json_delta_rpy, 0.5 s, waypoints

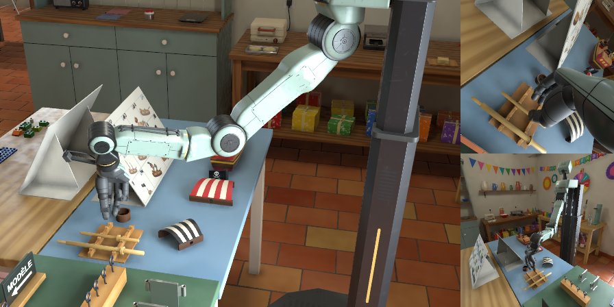R 642 331 101, -8 33 -94, 18 -92 -34, 24, tips 20 35 149, 31 77 150, 8 78 149, -13 49 79. Base. Camera -81 1479 963, 26 -85 -45, -95 -30 1

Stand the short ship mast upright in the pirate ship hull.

{"arm": {"position": {"x": -6.1, "y": 17.6, "z": -70.7}, "rotation": {"roll": -4.3, "pitch": -1.8, "yaw": -5.8}, "thumb": {"thumb_x": 0.1, "thumb_y": -0.2, "thumb_z": 0.0}, "index": {"index_x": 0.0, "index_y": 0.1, "index_z": 0.0}, "middle": {"middle_x": -0.9, "middle_y": 0.2, "middle_z": 0.0}, "ring": {"ring_x": 0.0, "ring_y": 0.0, "ring_z": 0.1}}}
